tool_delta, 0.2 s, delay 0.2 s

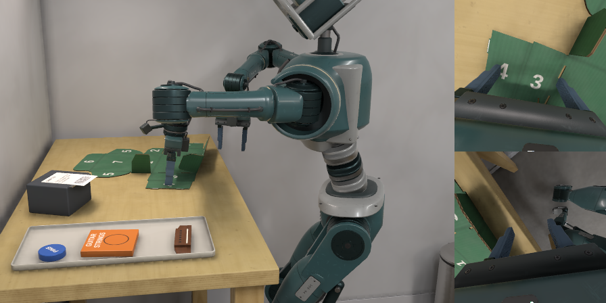R 16 472 1717, -5 100 1, 99 5 -13, 65. L -168 496 1492, -15 99 -1, -8 0 100, 110. Base. Camera 512, 0 27 96, 100 0 0

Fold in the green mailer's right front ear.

R522481507500500497500 L497500512502499500501 B500500500
